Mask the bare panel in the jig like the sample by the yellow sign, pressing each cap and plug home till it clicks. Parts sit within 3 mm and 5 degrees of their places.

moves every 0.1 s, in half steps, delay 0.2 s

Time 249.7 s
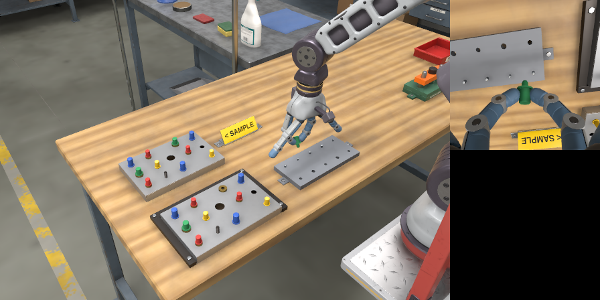C538 R548660455499600505416502446126t518397628i518603628m482512648r482486648e610539412

R475500486536444502500
R472500486534442504500
R470502489532442507500
R467502489527442508500
R458504487523440510500
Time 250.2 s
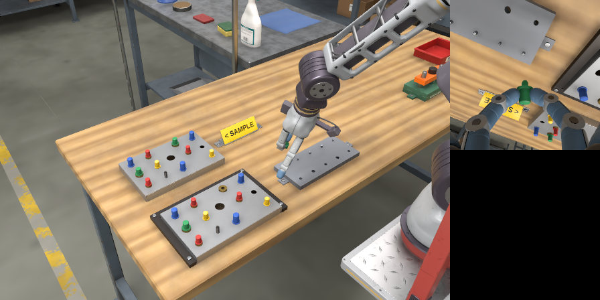C538 R541660452488593535452525416126t518397628i518603628m482512648r482486648e614538407

R442506480508446518500
R429510474494454524500
R435512477486466522500
R452512481484480515500
R463510488482490511500
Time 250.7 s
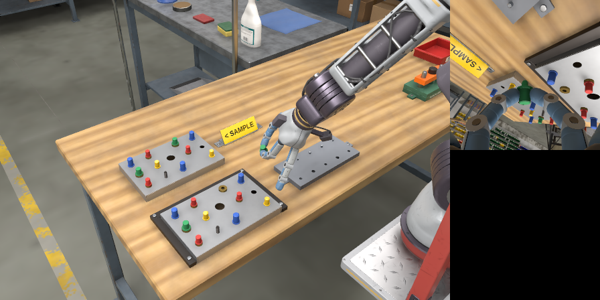C538 R527661448457584533492533406126t518397628i518603628m482512648r482486648e613538407

R465510488482492508500
R467512486482492508500
R467510486482492508500
R463516488483488507500
R450532484482474502500
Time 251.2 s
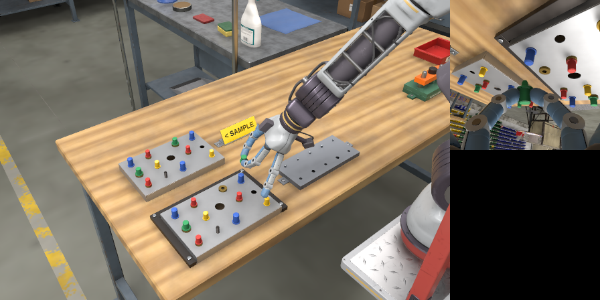C538 R516665442446583514502518402126t518397628i518603628m482512648r482486648e605539411

R445546486482464500500
R460552491486468495500
R480542495493478493500
R491524498
hold
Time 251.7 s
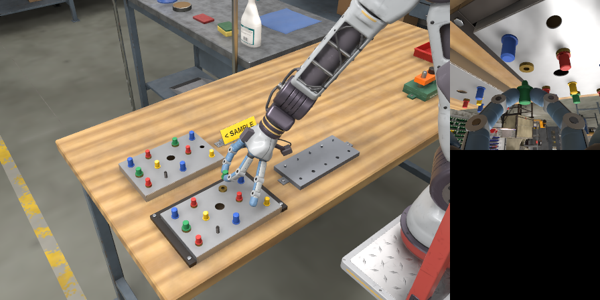C538 R504674438445583490523503403126t518397628i518603628m482512648r482486648e588545421

R500498500500500500500
hold
hold
R497502500
R497504500
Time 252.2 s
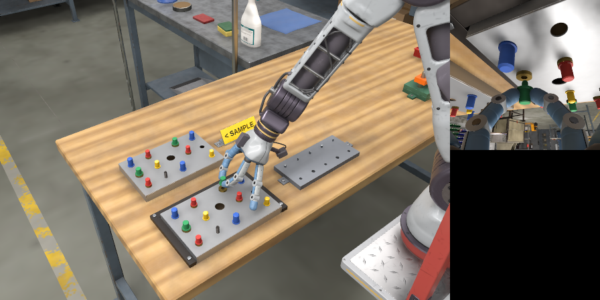C538 R504677438447584486528501404126t518397628i518603628m482512648r482486648e585547423

R499506501
R500508500
R500508500
R500508500
hold
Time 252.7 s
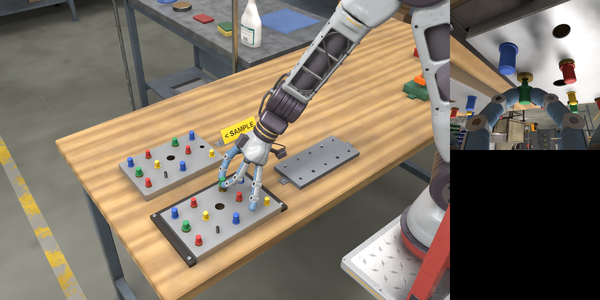C538 R503678438447584486528501404126t518397628i518603628m482512648r482486648e584547423

hold
R500502500
hold
R500502500501500499500t500503502
R500504497502500491500
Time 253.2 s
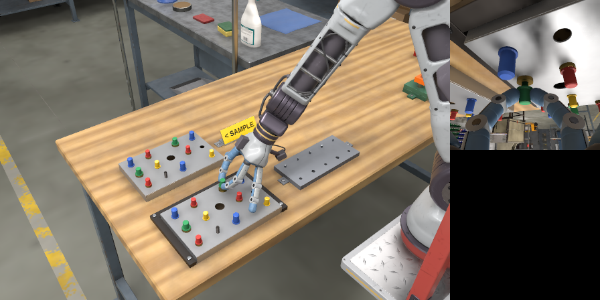C538 R503679438447584486528501404126t518397628i518603628m482512648r482486648e583548424

R500506497503500484500
R499508499503500481500t500502501
R500510500503500481500
R501514499502500483500
R501516499502500486500
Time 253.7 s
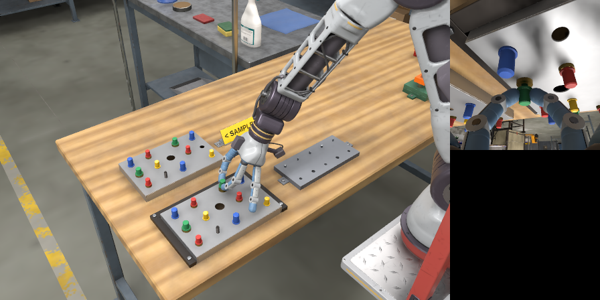C538 R503679438455589488528501404126t518401631i518603628m482512648r482486648e582548422

R501520499
R503524497
R503528497
R503530497
hold
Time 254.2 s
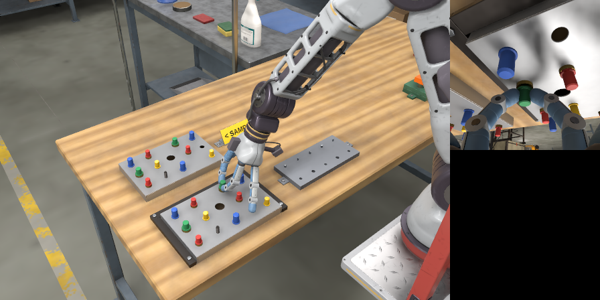C538 R503680438461591489528501404126t518401631i518603628m482512647r482486648e581548422

R504522498500500494500
hold
hold
R503516497
R501510499
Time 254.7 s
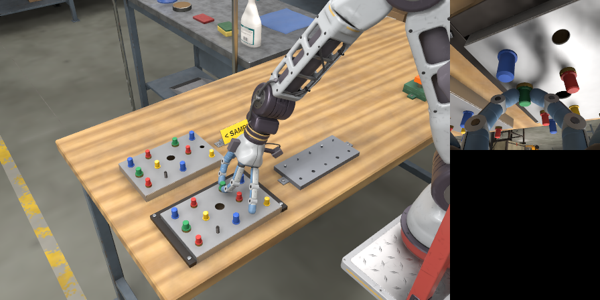C538 R503681438461591489528501404126t518401631i518603628m482512647r482486647e580549422

R501504499
R501502499
R501502499
hold
hold
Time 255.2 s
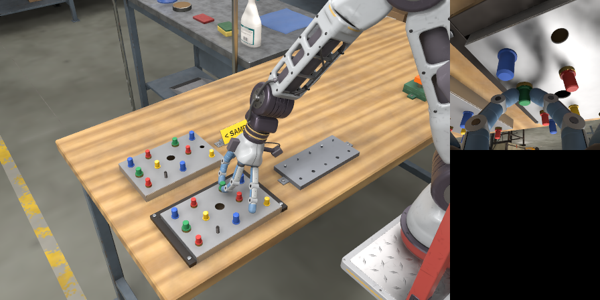C538 R503680438462592489528500404126t518401631i518603628m482512648r482486648e581548422

Rm500509500r500497500
Rm500513500r500496500
Rm500513499r500495500
Rm500504500r500496500
Rm500496500r500498500
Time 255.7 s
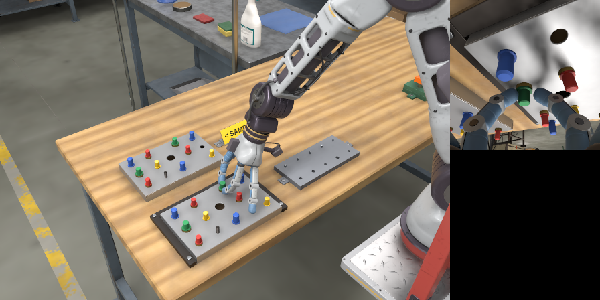C538 R503681438462592489528500404126t518401631i518603628m482520647r482483648e580548422

Rm500494501r500502500
Rm500496500
Rr500501499
Rr500501498
Rr500502498
Rr500501499
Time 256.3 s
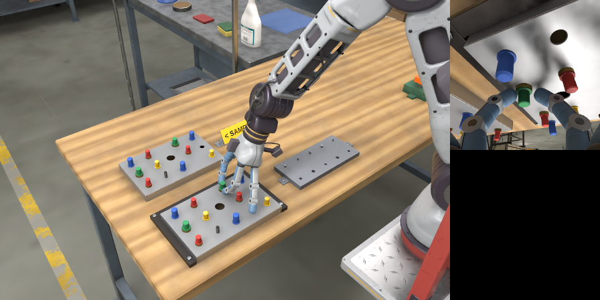C538 R503681438463592489528500404126t518401631i518603628m482518647r482482647e580549422

hold
R500498500t500501502r500500501
R500484500
R500468500t500500501
R500454500t500497498r500499500
R500446500t500496497
R500446500t500496497
R500454500
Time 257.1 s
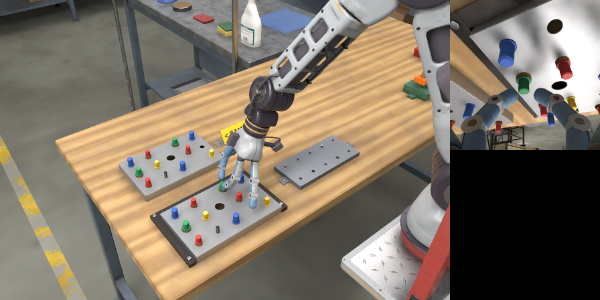C538 R503675438463592489528500404126t518401632i518603628m482518647r482483647e584546420

R500472500t500499499
hold
hold
Rm500500499
R500498500t500512508i500478513m500524501r500476501
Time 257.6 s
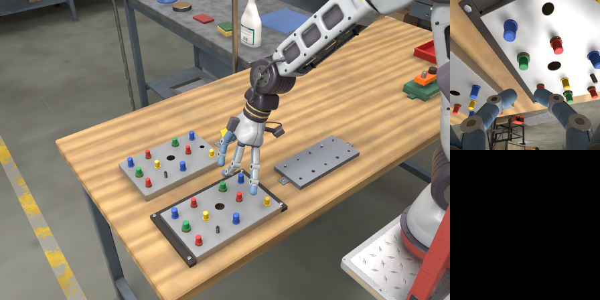C538 R503665438463592489528500404126t518397629i518603628m482518647r482482647e591544417

R500482500t500540518i500457519m500542500r500458500
R500462500t500534516i500465515m500541499r500459499
R500448500t500520508i500484506m500529498r500471498
R499442501t500501501i500502501m500518498r500482498
R500438500t500494500i500508500m500513499r500487499
R500438500t500494500
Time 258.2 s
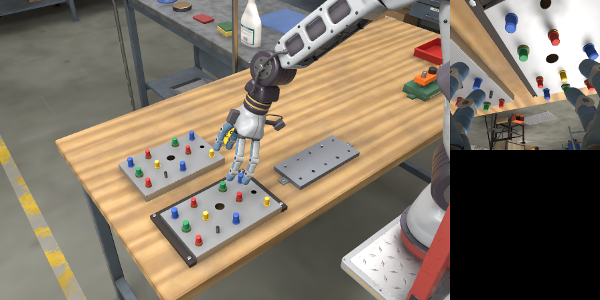C538 R503659438463592489528500404117t518432646i518566647m482561648r482439648e595542416

R499438499
R499440499
R500444500
R500448500
R500460500
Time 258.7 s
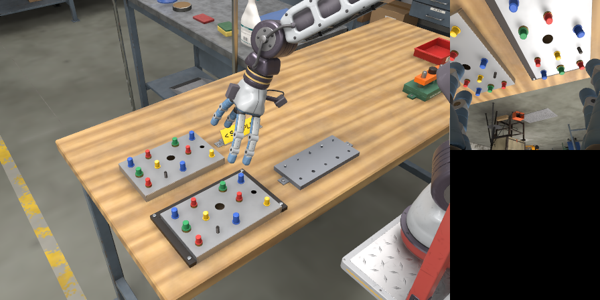C538 R503643438463592489528500404126t518426647i518574646m482574647r482426647e603540412

R500470500
R500486500
hold
hold
hold
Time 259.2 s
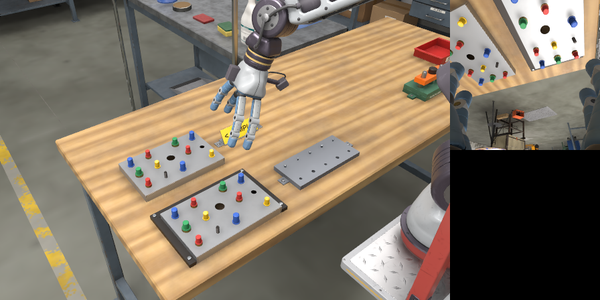C538 R503633438463592489527500404126t518426647i518574646m482574647r482426647e607539410

hold
hold
hold
hold
hold
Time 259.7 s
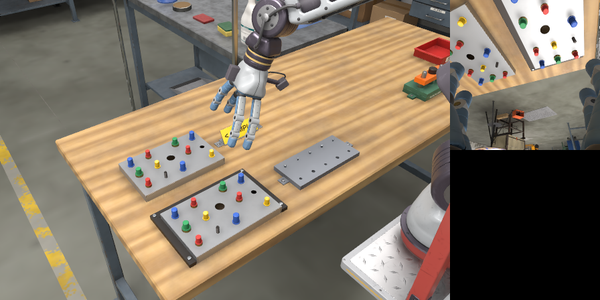C538 R503633438463592489528500404126t518426647i518574646m482574647r482426647e607539410

hold
hold
hold
hold
hold
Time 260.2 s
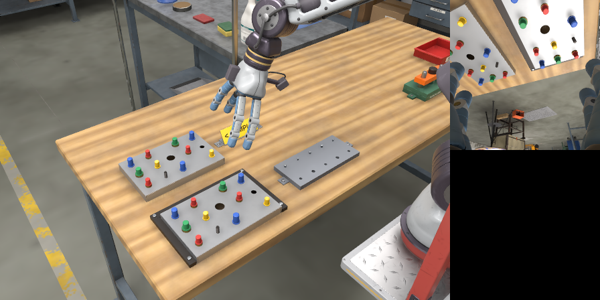C538 R503633438463592489528500404126t518426647i518574646m482574647r482426647e607539410

done
